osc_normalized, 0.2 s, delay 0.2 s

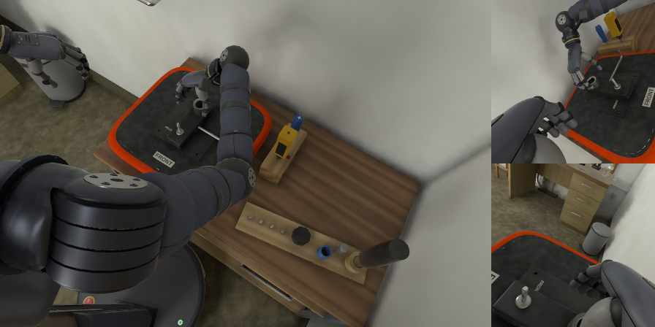R 527 -144 158, -26 8 -96, 33 94 -1, 72, tips 15 3 124, 21 90 126, 4 91 125, -12 92 122, -27 92 108. L 440 131 300, 6 -9 -99, -54 84 -10, 61, tips 15 -9 125, 21 -85 126, 4 -85 125, -12 -86 122, -27 -88 109. Base. Camera 22 -361 902, 43 3 -90, 19 -98 6

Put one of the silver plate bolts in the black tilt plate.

[0.000, 0.000, 0.000, 0.000, 0.000, 0.000, -0.51, 0.000, 0.000, 0.000, 0.000, 0.000, 0.000, 0.000, 0.000, 0.000, 0.000, 0.000, 0.000, 0.000, 0.000, 0.000, 0.000, 0.000, 0.000, 0.000, 0.000, 0.000, -0.27, 0.000, 0.000, 0.000, 0.000, 0.000, 0.000, 0.000, 0.000, 0.000, 0.000, 0.000, 0.000, 0.000, 0.000, 0.000, 0.000, 0.000, 0.000]
